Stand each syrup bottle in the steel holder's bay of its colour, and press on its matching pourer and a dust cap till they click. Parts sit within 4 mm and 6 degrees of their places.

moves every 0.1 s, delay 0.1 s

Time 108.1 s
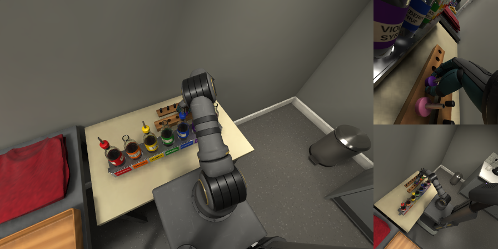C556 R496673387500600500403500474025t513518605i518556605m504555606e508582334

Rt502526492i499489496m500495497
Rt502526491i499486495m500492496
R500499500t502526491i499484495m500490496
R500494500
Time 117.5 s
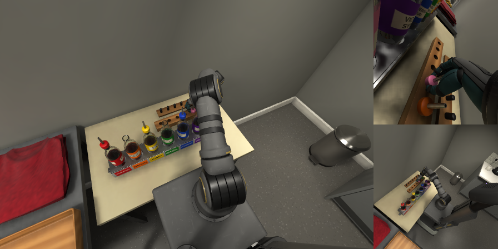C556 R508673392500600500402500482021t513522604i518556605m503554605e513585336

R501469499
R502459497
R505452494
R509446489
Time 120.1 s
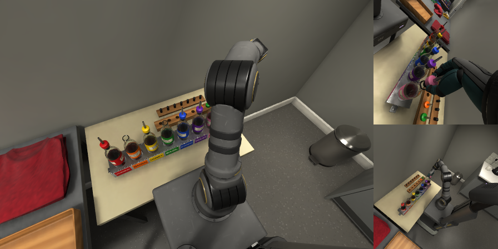C556 R529624367500600500402500482021t513522604i517556605m503554605e520553309

R500512501
R500513501
R500513501
R500513500
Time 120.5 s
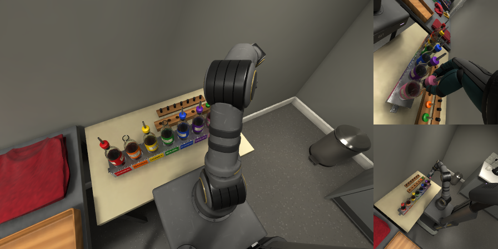C556 R529629367500600500402500482021t513522604i517556605m503554605e520554311

R500513500e496504506
R500512500
R500514501
R500513501
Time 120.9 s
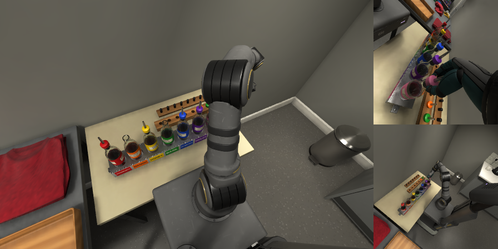C556 R529631367500600501402500482021t512521604i516555605m503553604e519555312

R500513501
hold
R501509501
R501504501499500500500
R501498501
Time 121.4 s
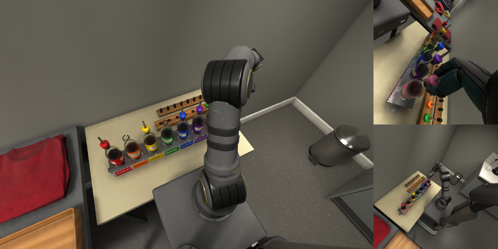C556 R529631367500600501402500482021t512521604i516555605m503553604e519555312

R500494501
R500492501
R500492500
hold
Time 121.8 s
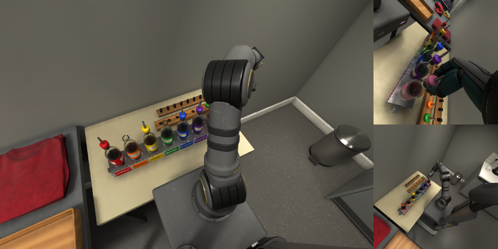C556 R529630367500600500402500482021t512521604i516556605m503553605e519555311

R500497500
hold
hold
hold
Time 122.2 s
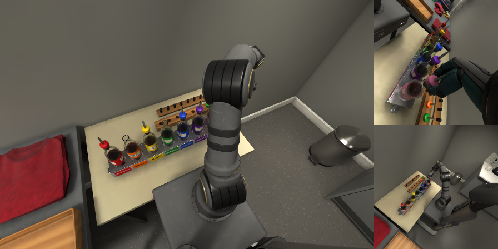C556 R529629367500600500402500482021t512521604i516556605m503553605e519555311

hold
R500499500t503524492i500484495
R500502500t501512497i500492498m500496498
R500504500t500499500i500500499m500501500
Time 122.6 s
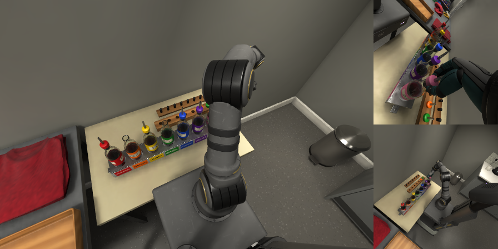C556 R529629367500600500402500482021t512521604i516556605m503554605e519555311

R500504500i500501500
Rt500499500i500501500m500502500
R500500500t500499500i500502500m500502500
R500497500t500497500i500503500m500503500
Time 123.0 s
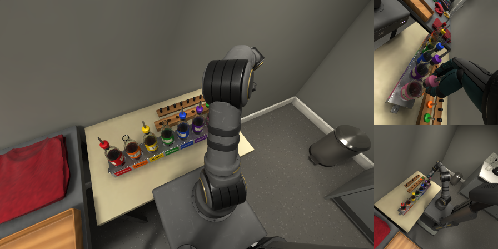C556 R529630367500600500402500482026t512518604i517558605m503555605e519555311

R500488500t501492500i500509500m500510500
R499482502t501487499i501513500m500514500
R496490511500501500500t501491500i501509500
R492507522500503500500t500496500
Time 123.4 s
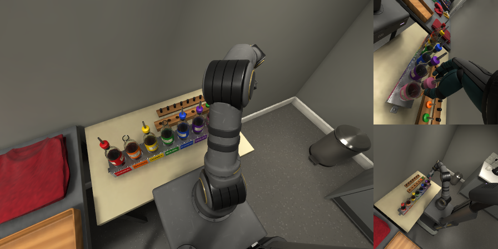C556 R529626367500600500402500483046t512509604i517568605m503567605e519554311

R489525532500504500500
R487536537500506500500t500501500
R486541539500507500500
R485543540500508500500
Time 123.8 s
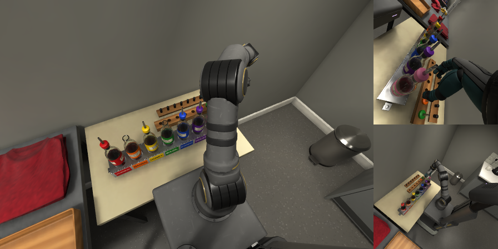C556 R525635378500600500401500488051t512507604i518570605m503570605e518562321

R486542539501507500500e496533531
R487540536501507500500
R488535531501505500500
R490530526501504500500
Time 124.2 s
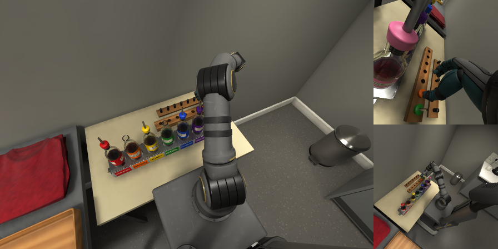C556 R521648390500600499400500495050t512507604i518570605m503571605e517571329

R494525518501503500500
R497520509
R499512503
hold
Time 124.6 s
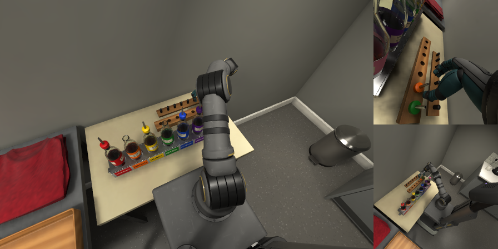C556 R518658397500600500400500500050t512507604i518570605m503571605e518580334

hold
hold
R500513500t500506500i500494500m501495500
R500526500
